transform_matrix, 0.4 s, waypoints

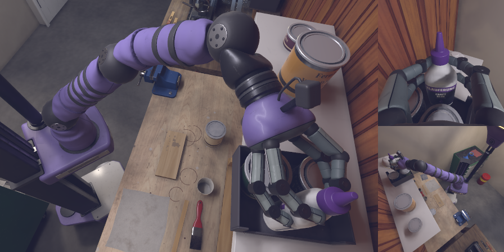R 351 -629 670, -17 -96 -23, -99 17 0, 19, tips 19 -19 145, 18 17 146, -18 35 146, -18 -37 146. Camera 181 -572 949, 30 38 -87, 84 -55 5
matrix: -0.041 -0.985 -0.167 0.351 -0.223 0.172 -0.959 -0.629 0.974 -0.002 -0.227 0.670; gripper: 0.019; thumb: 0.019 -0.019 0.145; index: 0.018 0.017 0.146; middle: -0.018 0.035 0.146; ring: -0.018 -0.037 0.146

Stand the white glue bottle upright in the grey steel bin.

matrix: -0.042 -0.985 -0.165 0.355 -0.222 0.170 -0.960 -0.628 0.974 -0.003 -0.226 0.641; gripper: 0.004; thumb: 0.018 -0.005 0.140; index: 0.019 -0.005 0.137; middle: -0.017 0.006 0.137; ring: -0.017 -0.006 0.136
